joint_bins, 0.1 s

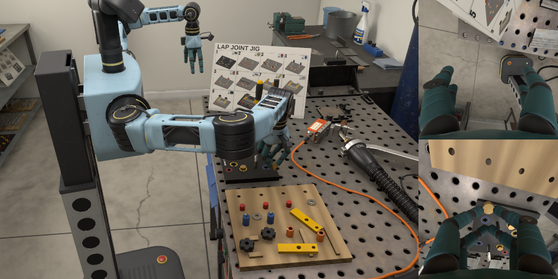R joints 103 44 -107 96 -79 78 47, 500 -174 87, 0 7 -100, -100 -6 -1, 14, tips 19 -15 130, 19 16 130, -19 6 127, -19 -6 127. L joints 3 106 9 109 -71 96 -69, 387 418 207, 0 0 -100, 0 -100 0, 112, tips 19 66 131, 19 -66 131, -19 -66 131, -19 66 131. Torso joints 670. Base. Camera 47 -1071 777, 22 82 -53, 96 -27 -1

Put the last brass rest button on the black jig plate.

129 124 129 136 129 129 112 1 128 128 128 128 128 128 128 128 128 128 128 128 128 128 128 128 128 128 128 255 128 128 128 128 128 128 128 128 128 128 128 128 127 128 128 128
